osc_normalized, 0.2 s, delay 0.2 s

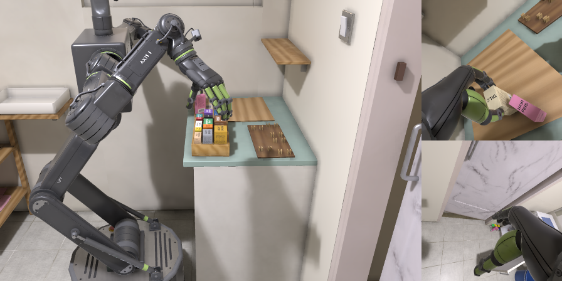R 318 -443 344, 0 -1 -100, 79 -62 0, 96, tips 15 -12 123, 21 106 124, 4 106 125, -13 107 122, -28 104 102. L 436 379 104, 0 0 -100, -100 9 0, 44, tips 17 -17 125, 22 -76 126, 4 -75 126, -10 -40 66, -22 -39 60. Base. Camera 187 -1338 708, 13 88 -45, 99 -15 0

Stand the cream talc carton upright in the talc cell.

[0.000, 0.000, 0.000, 0.000, 0.000, 0.000, -1.00, 0.000, 0.000, 0.000, 0.000, 0.000, 0.000, 0.000, 0.000, 0.000, 0.000, 0.000, 0.000, 0.000, 0.000, 0.000, 0.041, -0.044, 0.155, 0.000, 0.000, 0.000, 0.39, 0.000, 0.000, 0.000, 0.000, 0.000, 0.000, 0.000, 0.000, 0.000, 0.000, 0.000, 0.000, 0.000, 0.000, 0.000, 0.000, 0.000, 0.000]
